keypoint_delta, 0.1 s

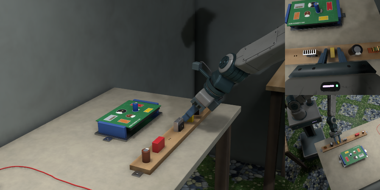R 128 456 1053, -55 77 31, 50 0 87, 32. Camera 490, -2 34 94, 100 4 0

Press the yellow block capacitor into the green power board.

R500500500515501527484501473
